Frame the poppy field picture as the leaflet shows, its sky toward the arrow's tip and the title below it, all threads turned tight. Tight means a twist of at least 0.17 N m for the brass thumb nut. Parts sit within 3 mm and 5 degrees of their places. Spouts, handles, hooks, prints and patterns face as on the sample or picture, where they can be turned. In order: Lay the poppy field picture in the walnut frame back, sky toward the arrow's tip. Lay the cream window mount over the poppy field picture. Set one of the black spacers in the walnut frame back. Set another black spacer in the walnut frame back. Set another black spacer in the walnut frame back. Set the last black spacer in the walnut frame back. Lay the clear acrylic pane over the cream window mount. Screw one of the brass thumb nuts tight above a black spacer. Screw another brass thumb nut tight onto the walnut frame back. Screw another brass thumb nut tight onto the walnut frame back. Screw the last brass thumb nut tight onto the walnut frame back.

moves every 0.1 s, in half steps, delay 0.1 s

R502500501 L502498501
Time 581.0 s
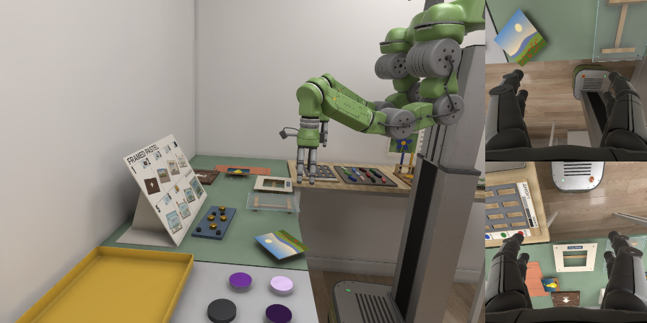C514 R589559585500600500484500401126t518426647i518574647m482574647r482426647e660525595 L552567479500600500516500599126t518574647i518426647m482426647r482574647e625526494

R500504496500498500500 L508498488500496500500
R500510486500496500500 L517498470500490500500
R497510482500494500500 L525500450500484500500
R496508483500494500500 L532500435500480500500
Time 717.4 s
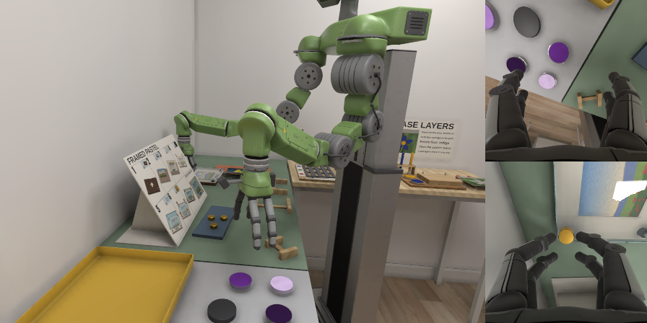C514 R433606587500600493600500501030t518477647i518523647m482523646r482478646e510543581 L509584414500600500467500595126t518574647i518426647m482426647r482574647e566544461

R517498506500384500500
R515498510500384500500
R513498513500384500500
R509498515498384499500
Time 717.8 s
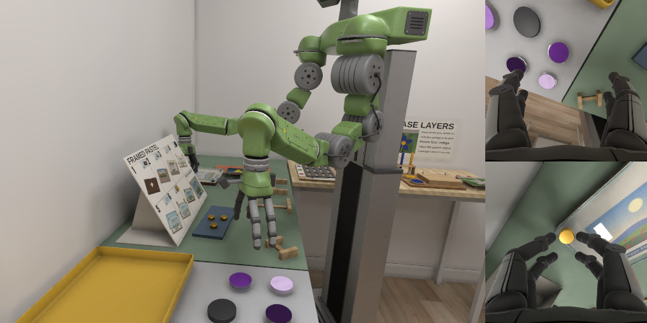C514 R436605588506600495568500574030t518477647i518523647m482523646r482478646e510540581 L509583414500600500467500595126t518574647i518426647m482426647r482574647e566544461

R506498516498386499500
R505498515500394500500
R503498514499406502500
R502498508499436502500
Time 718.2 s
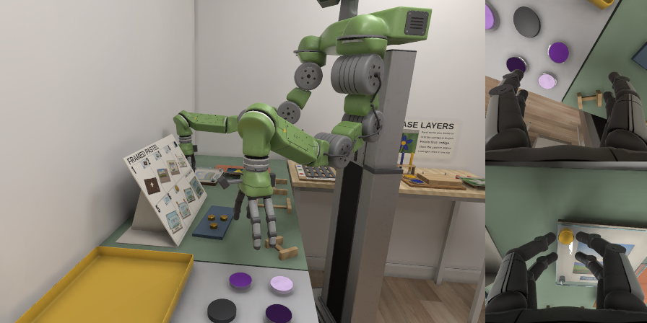C514 R438606591508600500495500600030t518477647i518523647m482523646r482478646e509537581 L509584414500600500467500595126t518574647i518426647m482426647r482574647e566544461

R502498504500466500500
R502500501
hold
R502498501500500500500
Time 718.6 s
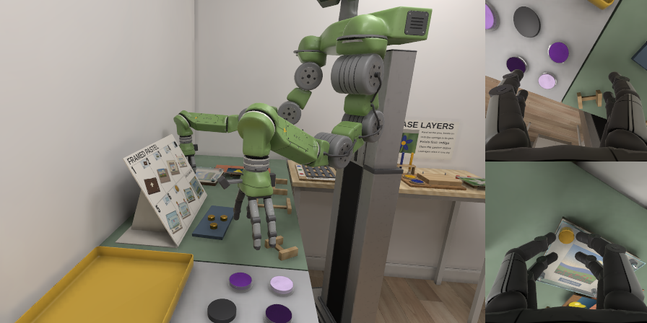C514 R438605593507600503464500593030t518477647i518523647m482523646r482478646e509536581 L509583414500600500467500595126t518574647i518426647m482426647r482574647e566544461

hold
R503498499
Rt500503500i500496499m500498500r500502500
R502498501t500505500i500494499m500496500r500504500
Rt500505500i500494500m500496500
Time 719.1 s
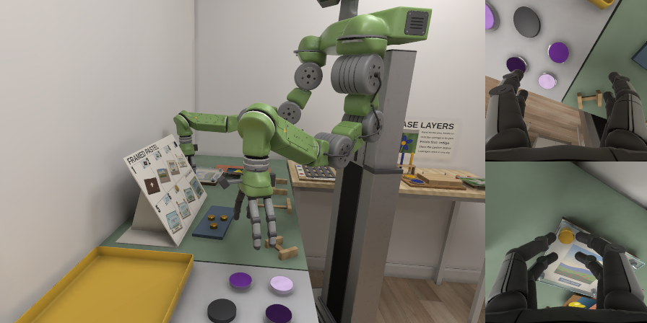C514 R437605593507600503464500593027t518479647i518522647m482522646r482478646e509536581 L509583414500600500467500595126t518574647i518426647m482426647r482574647e566544461

Rt500505500i500495500m500496500r500504500
Rt500500499i500501500m500496500r500504500
Rt500502499i500498499m500499500r500501500
Rt500505499i500492498m500496499r500504499
Rt500509498i500487496m500492497r500508497
